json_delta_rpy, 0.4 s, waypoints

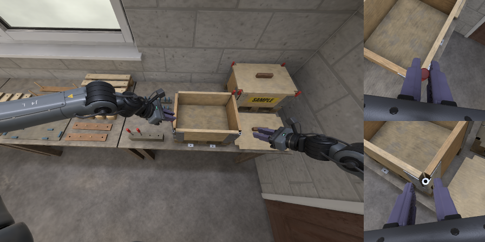R 489 -341 317, 50 50 -71, 71 -71 0, 30. L 500 84 379, 27 -62 -74, -92 -39 -1, 15. Base. Head 6 62. Camera 224 7 867, 47 5 -88, 11 -99 0

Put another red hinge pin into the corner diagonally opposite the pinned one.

{"right": {"position": {"x": 0.1, "y": 0.0, "z": 0.1}}, "left": {"position": {"x": 0.2, "y": 0.0, "z": -68.5}, "rotation": {"roll": 0.0, "pitch": 0.3, "yaw": 0.0}, "grip": 0.00}, "head": {"pan": 0.1, "tilt": 0.0}}
